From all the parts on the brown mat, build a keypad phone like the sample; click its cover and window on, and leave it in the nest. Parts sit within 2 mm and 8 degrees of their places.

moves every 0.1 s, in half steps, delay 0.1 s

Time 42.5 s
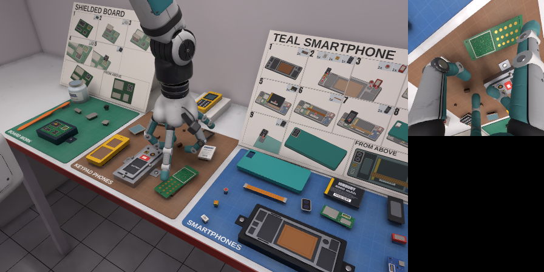C535 R486609390497600500410497544042t500471633i608465633m517524632r483523633l388464630e454459349

R558510501500480496500
R541508501500486496500
R524506502501492497500
hold
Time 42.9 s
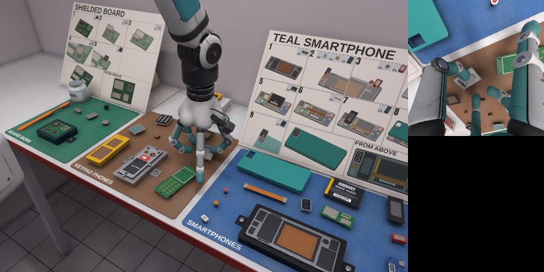C535 R499612391499600500405499530043t500471633i608465633m517524632r483524633l387464629e460464350

R502500499
Ri506498494
hold
Ri504499496
R497500499i504499496
R497506499
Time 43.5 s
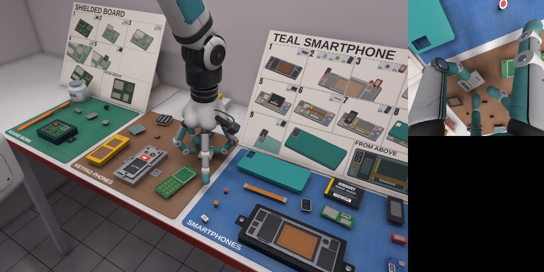C535 R501612391500600500404500529043t500471633i610465632m517524632r483524633l387464629e461465350

R499514498i504498496
R499514498
R499512498499500498500
R499508498
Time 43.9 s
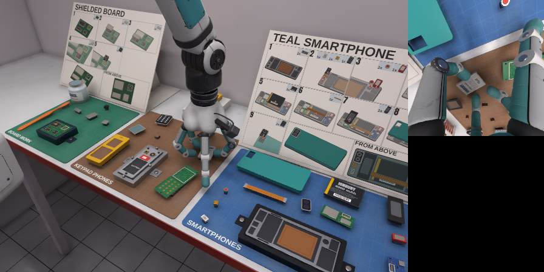C535 R501615391500600500404500529043t500471633i611464631m517524632r483524633l387464629e462467351

R499504498
R499500498
Rt500502500i501500499m499499500r501499500
Rt500506500m497496500r503496500
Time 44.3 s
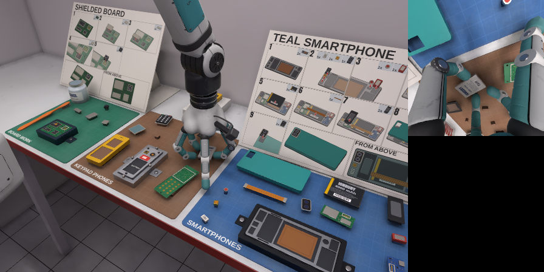C535 R501616391500600500404500529043t500471633i612464630m517524632r483524633l387464629e462468351

hold
Rt500505500m497496500r503496500
Rt500499500m497496500r500500499
Rt500501499m499499499r501498499l501500501
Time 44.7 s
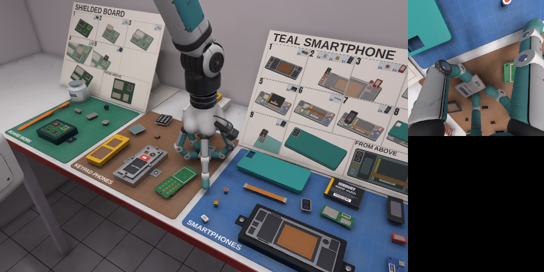C535 R501616391500600500404501529035t500475633i610464631m515521633r485521633l387464629e462468351

Rt500502498i499500501m499498498r501498498l504501504
R500500500t500503498i498501502l505501505
Ri497501502m500499499r501498499l506502505
Ri498501502
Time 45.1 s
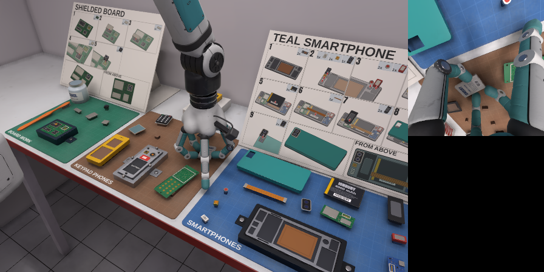C535 R501616391500600499404500529034t500475632i609465633m514520632r485521632l391464632e462468351

Rt500502499i498500501
Ri497501503l504501503
Ri498501502l504501503
R499496498i497501503m500498499r501497499l505501503
R499490498i499500501l503501502
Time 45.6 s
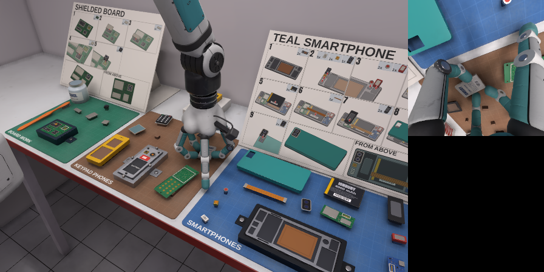C535 R501616391500600500404501529034t500475632i606466635m514521632r485521632l396466637e462468351

R490478495
R475464490500502500500i501500499m499499500l501501501
R456458485500506500500
R435462476500510500500
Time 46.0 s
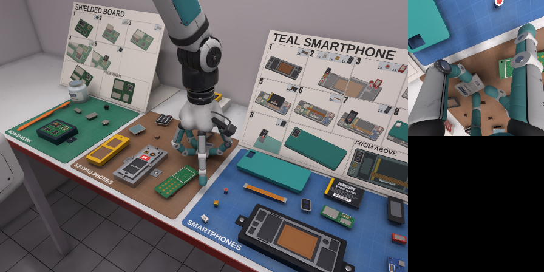C535 R498612390500600500404501529034t500475632i605466636m515520632r485521633l399467639e460464350

R416474470500514500500
R401488465500514500500
R394498463501514502500
R397506464501514502500
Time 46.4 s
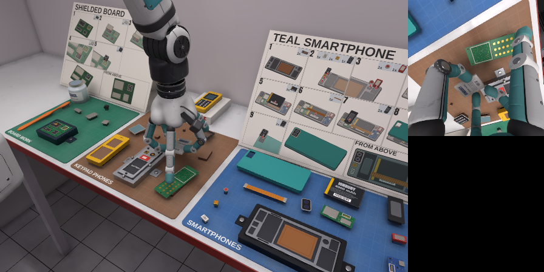C535 R482607384501600500407501538034t500475632i602467638m514520632r485520632l400468639e450454346

R409512468501514502500
R425518473498512501500
R447518479498508501500
R470516488501504502500
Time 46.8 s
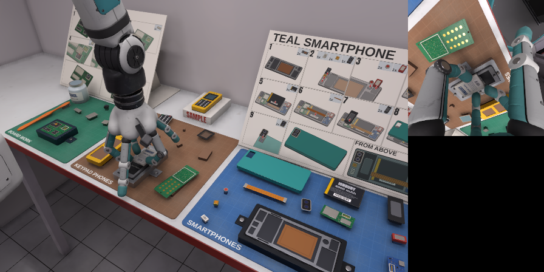C535 R462609378501600500412501547034t500475632i602467639m514520632r485520632l400468639e443451348

R486512492501502502500
R497508497
R499504498
Rr500497498
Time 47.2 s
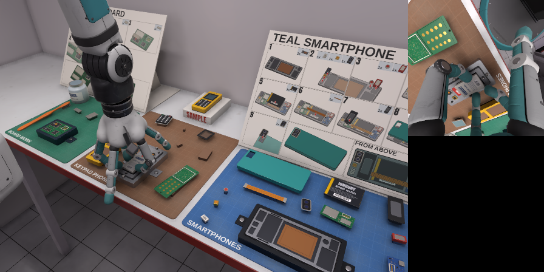C535 R458612376500600499413500549034t500475632i602467639m514520632r485520632l400468639e442453350

hold
hold
R499500498500498500500
R499502498502496499500
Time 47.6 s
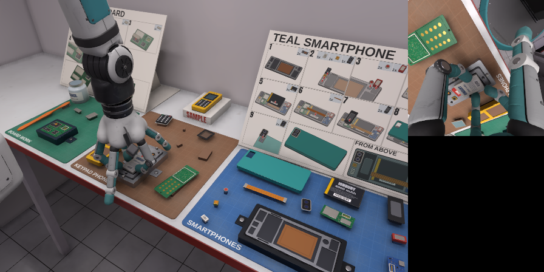C535 R458612376500600499413500549034t500475632i602467639m514520632r485520632l400468639e442453350

R499502498502494499500
R500500496500494500500
R501500497
R501504497
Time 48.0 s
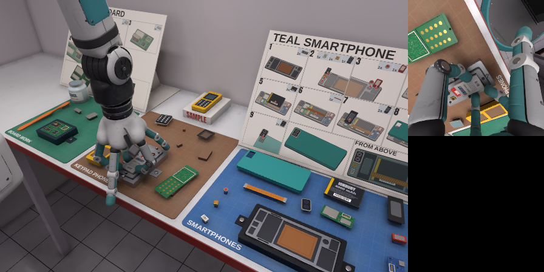C535 R458613376500600500411500546034t500475632i602467639m514520632r484520632l400468639e442453350

hold
R499502498
hold
hold
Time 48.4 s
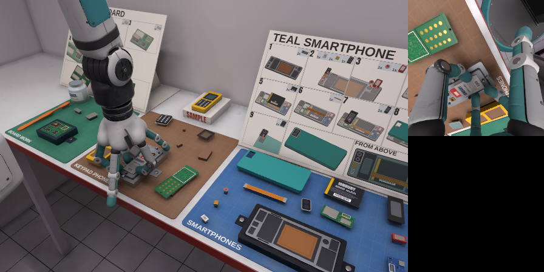C535 R458614376500600500411500545034t500475632i602467639m514519632r485520632l400468639e443453351

R499496498
R500494500
R502494499
R502494499
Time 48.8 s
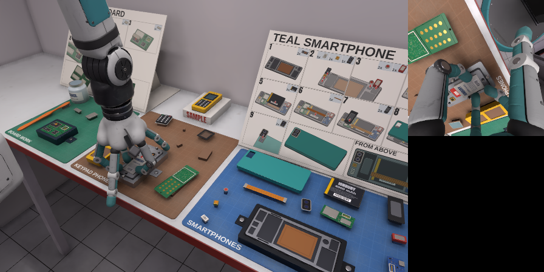C535 R458613376500600500411500545034t500475632i602467639m514519632r485520632l400468639e442453350

hold
R499498498
hold
hold
R499500498501496502500
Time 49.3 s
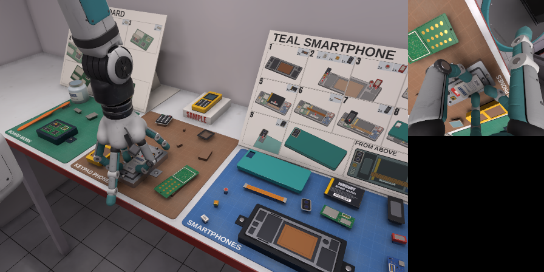C535 R458613376500600500411500545033t500475632i602467639m514519632r485520632l400468639e442453350

R499500496501494502500
R499502498500496500500
hold
hold
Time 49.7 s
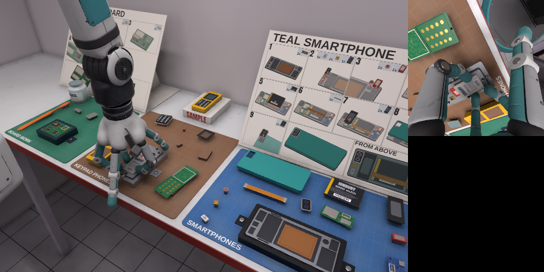C535 R457613376500600500410500543033t500475632i602467639m514519632r485520632l400468639e443453350

R499500498
hold
R499500496
R500500496
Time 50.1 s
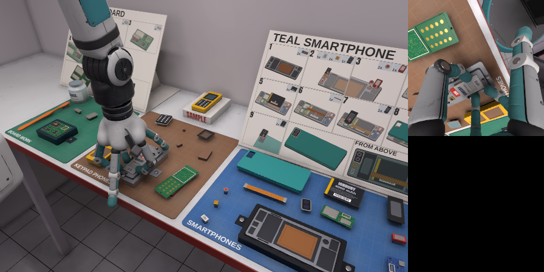C535 R457613376500600500410500543033t500475632i602467639m514519632r485520632l400468639e443453350

R501500497
hold
R502500499
Rr502498499
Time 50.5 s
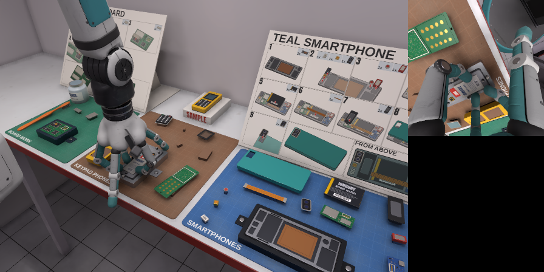C535 R458614376500600500409500543033t500475632i602467639m514519632r485520632l400468639e443453350

R499502498
hold
hold
R499498498
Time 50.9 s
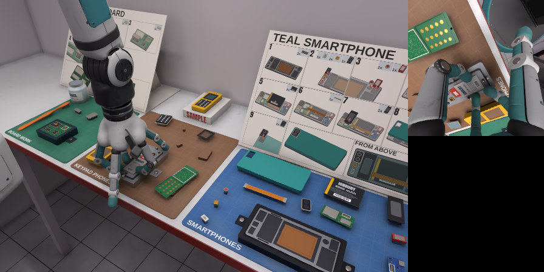C535 R458614376500600500410500543033t500475632i602467639m513518631r485520632l399468639e443454351

hold
hold
hold
Rr500498499
Rt500501500i501499499r500499500
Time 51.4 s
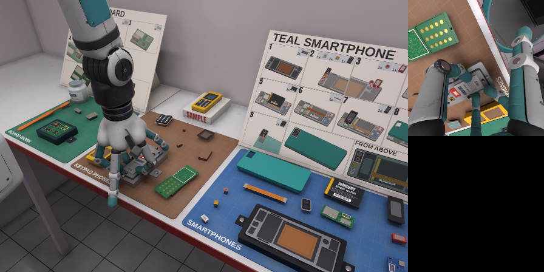C535 R458614376500600500410500543033t500475632i602467639m513518631r485520632l399468639e443453350

Rt500499500i501500500r500501500
Rm501501500
Rr499501500
Rt500498500i501500500m501502500r499501500
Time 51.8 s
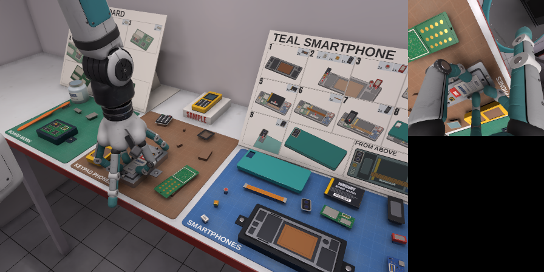C535 R458614376500600500410500543033t500475632i602467639m513518631r485521632l399468639e443453351

Ri498500501
Ri499500501
hold
Ri503499498
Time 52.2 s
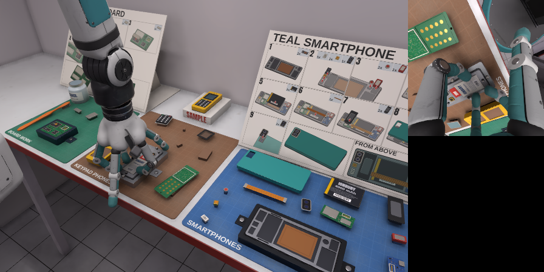C535 R458614376500600500410500543037t500473632i599468641m514520631r485521632l399468639e443453351

hold
hold
R501496497
R501492497m501501500
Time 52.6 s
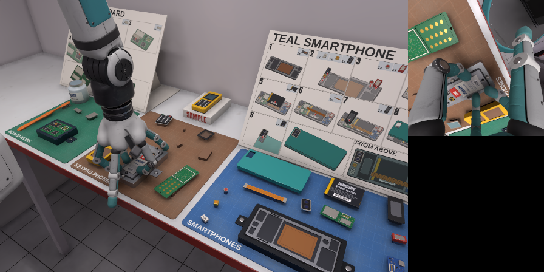C535 R458613376500600500410500543037t500473632i602467639m514520631r485522632l400468639e443453350

R511484494502504499500t500496500i501500499m503504500r497504500l498499499
R523476487502508499500t500493503i506498495m505507504r495506503l493498495
R540478476500514500500i505498496l491497493
R554486467498520501500i505498496m503504503l492497493
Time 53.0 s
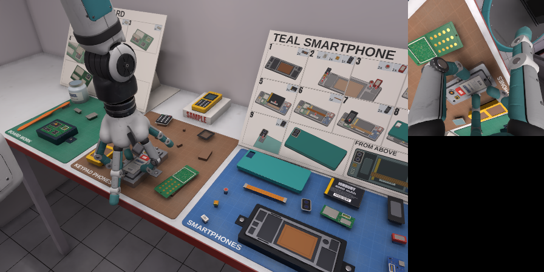C535 R462610373500600500412500548049t500467635i604466637m518526634r481526634l394466635e444450346

R565498462500524500500i508497493l494497494
R571506460500526500500i507498494l496498496
R559512465500522500500i504499496
R545516472500516500500i503499497l498500499
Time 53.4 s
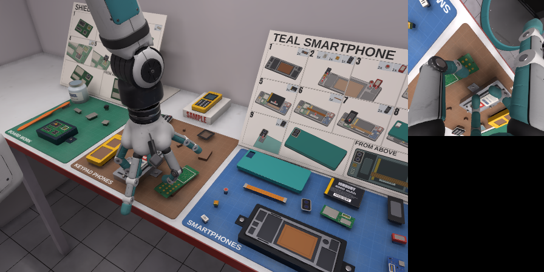C535 R475610367500600500421499561052t500466635i611464631m520527635r480527635l389464630e450451342

R526514484499510498500
R512508493
R503504497
R501500497500500500500
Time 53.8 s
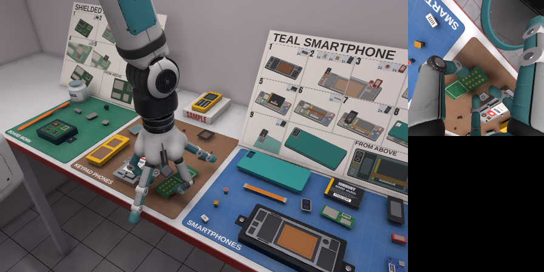C535 R480613364500600500425500566052t500466635i612463629m520527635r480527635l387464629e456454341

hold
R499498498
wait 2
R499506498
R497514499
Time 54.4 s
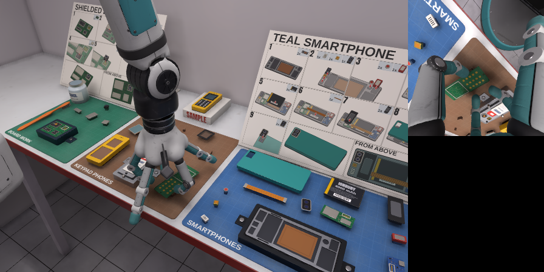C535 R480613364500600500425500566052t500466635i613463629m520527635r480527635l387464629e456454341

R497516499
R499512498
R499508498
R499504498
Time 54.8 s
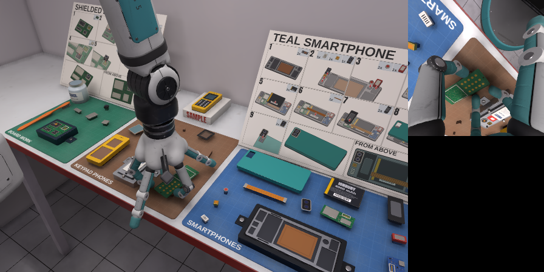C535 R480616364500600500425500566052t500466635i613463629m520527635r480527635l387464629e458456342

R500502500
hold
Rt500504497m498497497r502497497
Rt500506497m498496497r503496497
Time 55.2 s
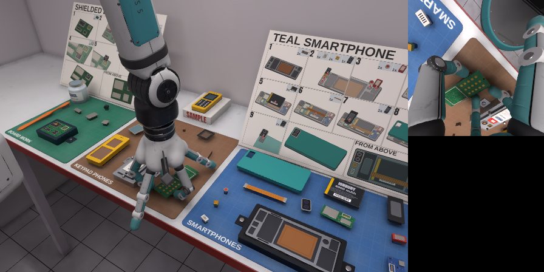C535 R480617364500600500425500566052t500466635i613463629m520527635r480527635l387464629e458457343

Rt500505498m498496498r503496498
Rt500501500m498496500r503497500
R499498498t500497501m497496500r503496500
Rt500498500m499500499r501499499
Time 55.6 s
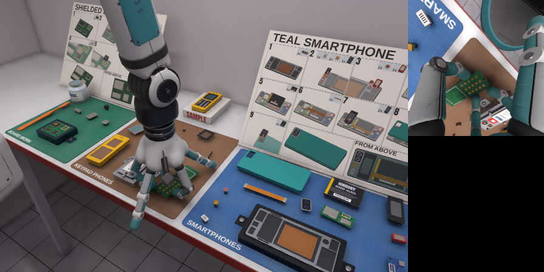C535 R480617364500600500425500566044t500470633i613463629m518524633r483524633l387464629e458457343

Rt500501500i496501504m500500499l502501502
Rt500503499i494502505m500499499r500499499l504501504
Rt500503498m499498500r501498500l505501504
hold
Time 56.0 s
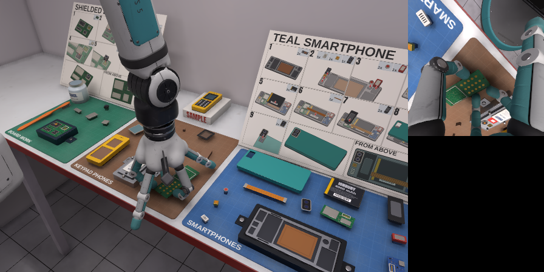C535 R480617364500600500425500566042t500469634i608465633m516523632r484523632l390464632e458457343

Ri495502503r501498499l502501502
Ri496501503m499499499
Ri496501503
R499496498
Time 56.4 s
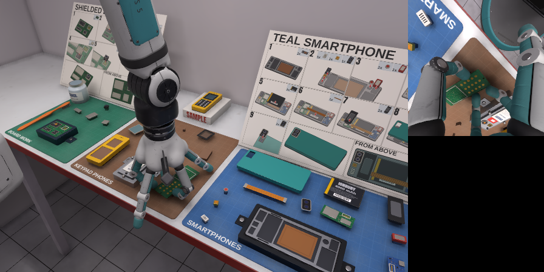C535 R480617364500600500425500566041t500469632i604466636m516522632r484522632l395466636e458457343

R499490498
R493480503500498500500
R482468509500496500500
R466466517500492500500
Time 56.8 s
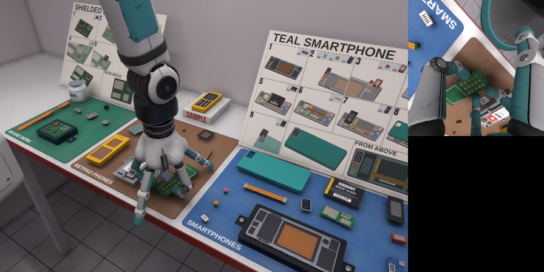C535 R479615364500600500424500566040t500469632i602467638m515522632r484522632l393466635e457455342

R449470528500488500500
R437482537500486500500
R429492540501484502500
R437504537501486502500
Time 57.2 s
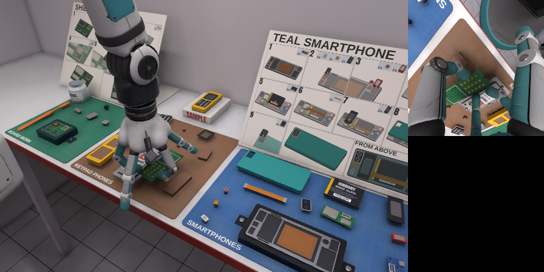C535 R469609370500600500420500559040t500469632i602467638m515522632r484522632l393466635e448451343

R449510530501488502500
R468512518503492501500
R484508508
R494504500500498500500
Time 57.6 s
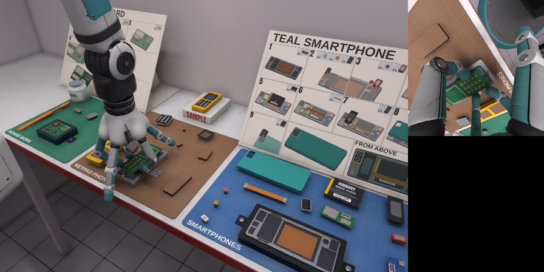C535 R458611377500600500415500552040t500469632i602467638m515522632r484522632l393466635e442452349

hold
hold
hold
R502502499503500501500
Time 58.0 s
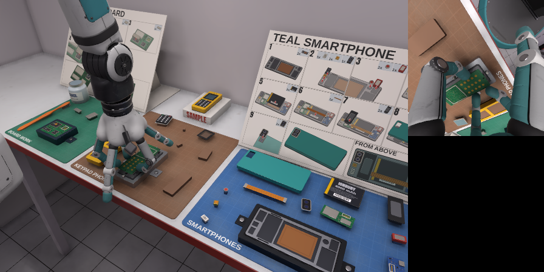C535 R457612377500600500414500551040t500469632i602467638m515522632r484522632l393466635e442452350

R501504497
R499506498
R499506498
hold
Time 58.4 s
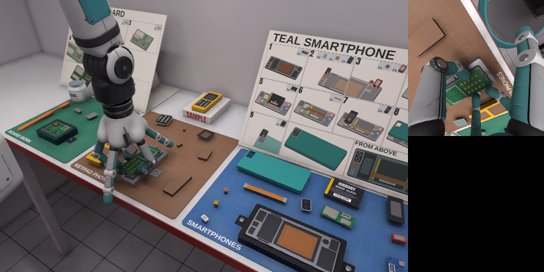C535 R457613377499600501414499551040t500469632i602467638m515522632r484522632l393466635e442453350

hold
R500500500t500501500m500498499
hold
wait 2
R501500497t500501500
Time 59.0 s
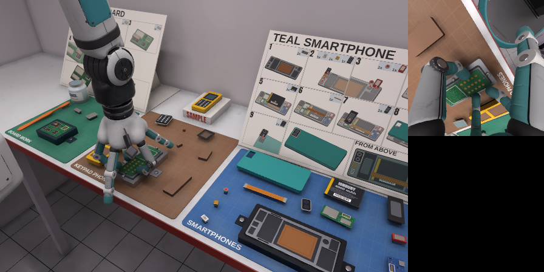C535 R457613377499600501414499551040t500469632i602467638m516522632r485522632l393466635e443453351

Rt500501500m500499500
Rt500500501m500501500r500501500
Rt500499500r499501500
Rm501501500r499501500
R499498498t500499501m501501500r499501500
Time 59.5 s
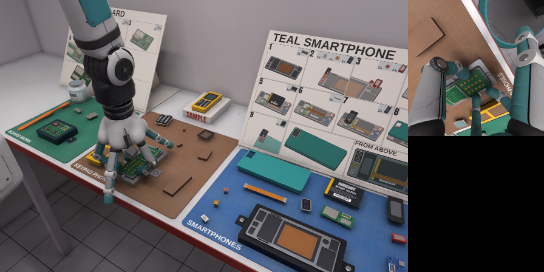C535 R458613377499600501414499551042t500469633i602467638m516523632r484522632l393466635e443453350

Rt500497504m502502500r499502500
hold
Rr499501500
Rt500501500i505499497m502502502r498503502l498499498
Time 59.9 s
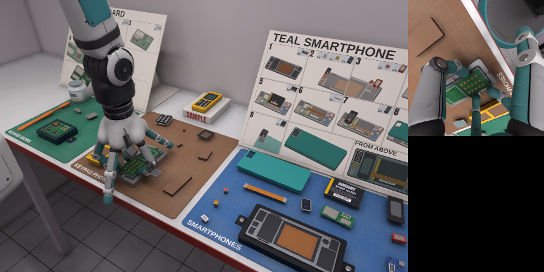C535 R457613377499600501414499551047t500465636i602467638m517524632r483524632l393466635e443453350

Rt500501498i508498494m502502502l496498496
Rt500501498i508498493r498502502
Ri506498495
Ri504498496
Ri503499498l494498494
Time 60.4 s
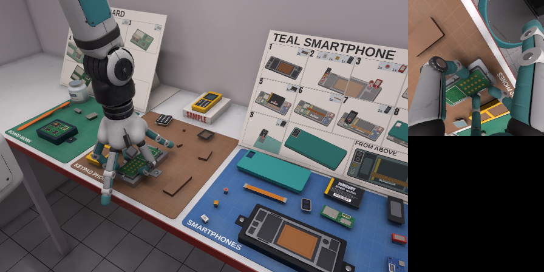C535 R457613377499600501414499551050t500467634i610465632m519526634r481526634l393465634e443453350

hold
Ri502499498l495499495
Rl498499498
R501494497l498499498
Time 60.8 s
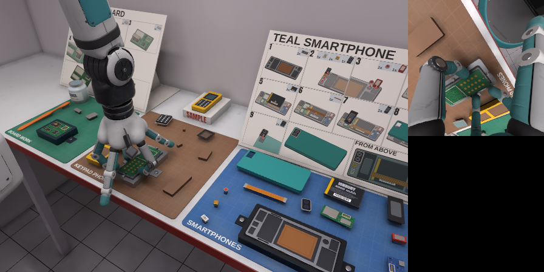C535 R457613377499600501414499551050t500467634i613463629m519526634r481526634l391465633e443453350

R502488499500502500500
R504482500500514500500l496499496
R508480503498528501500t500502498m499499499r500499499
R514484508498546501500t500502499i499501501
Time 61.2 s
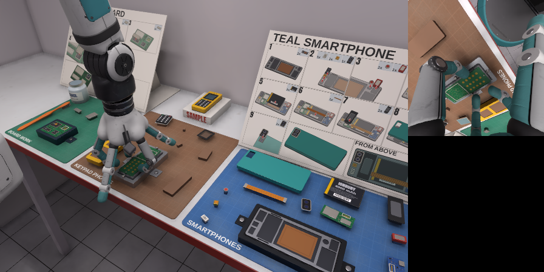C535 R458611377499600501418499557050t500467634i613463629m519526634r481526634l391464633e442452349

R520488514499560498500t500502499i497501503r501499499l498500499
R522494517500572500500t500500501i500501500m500501500r500501500l496499496
R524498525500578500500t500501499i499500501m499499499r501499499l498499498
R524500529500580500500t500500499i501500499m500499500l497499497
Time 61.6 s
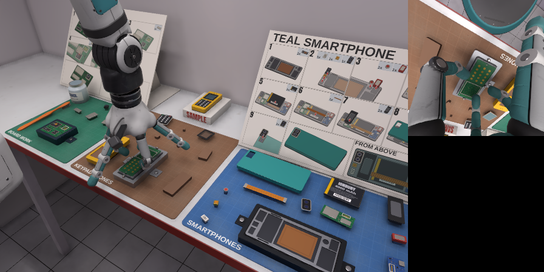C535 R462609381500600500452499588048t500468634i612464630m518526633r481526633l390464631e442451348

R522498535500582500500t500500499i501499499m499498499l499499499
R519498538500582500500t500501499i499500500m499498499l503501503
R518498542500580500500t500501500i502499498m500501500l499500499
R515498546500580500500m501501500
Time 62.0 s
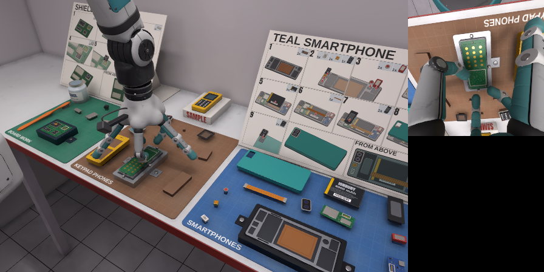C535 R467609389500600500510500599045t500469632i610464631m517524632r482525632l389464631e444454351

R515498550502582499500
R512498555502582499500t500499500l497499497
R509500558501582502500
R510500565501580502500
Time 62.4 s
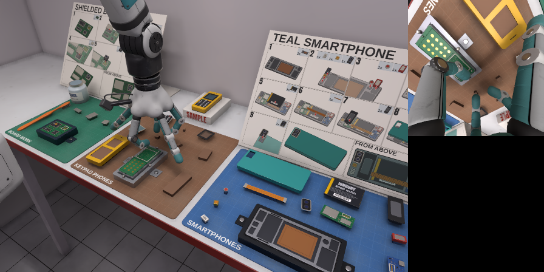C535 R470609400500600500565500576046t500469632i613463629m518525632r482525632l390464632e444458355

R509500567500580500500
R506502573502580499500
R503504576502582499500
R501506577500580500500
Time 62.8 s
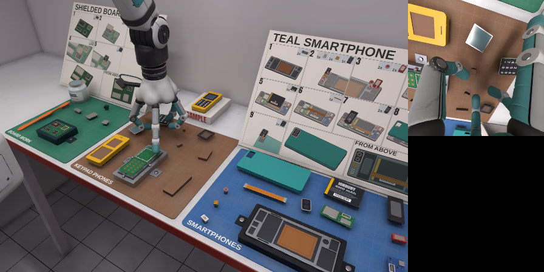C535 R471610416500600500596500527046t500469632i613463629m519525632r482525632l389464631e444464361

R500508573500574500500
R499506560502562499500
R500504545502546499500
R499502526502526499500
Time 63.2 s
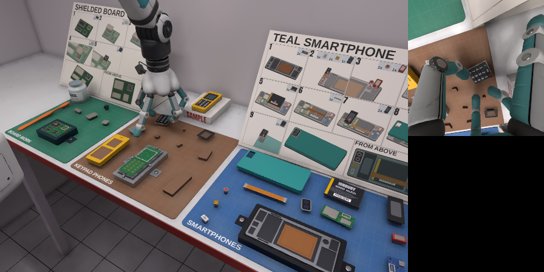C535 R471611430500600500597500476046t500469632i613463629m519525632r482525632l389464631e443472367

R500502511502512499500
hold
hold
hold
R501506497
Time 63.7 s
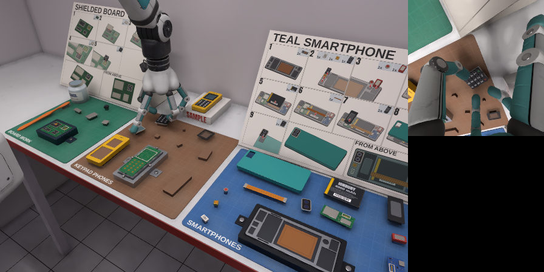C535 R471612433501600500595500468046t500469632i613463629m519525632r482525632l389464631e443474369

R502514499501500502500
R500516500
R500512500
R499508498
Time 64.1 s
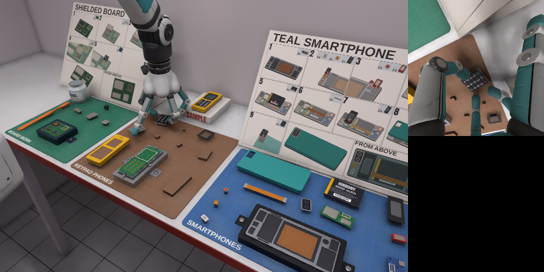C535 R471614433500600500595500468046t500469632i613463629m519525632r482525632l389464631e444476370

R501504497
hold
hold
R499498498t500501500m499499500r501499500l498499498
